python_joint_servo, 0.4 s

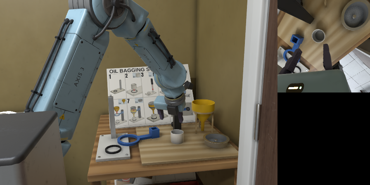R joints 59 23 12 110 -1 26 154, 421 -401 968, 37 -25 -90, -58 -81 -1, 64. Torso joints 459. Base. Camera -346 -194 1258, 97 -8 -23, -9 -99 -5
arm.servo_j([1.037, 0.400, 0.202, 1.916, -0.012, 0.450, 2.694])
arm.gripper.move(0.064)
torso.move(0.459)
base.move(0.000, 0.000, 0.000)

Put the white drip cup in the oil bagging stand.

arm.servo_j([1.034, 0.480, 0.191, 1.902, 0.027, 0.330, 2.706])
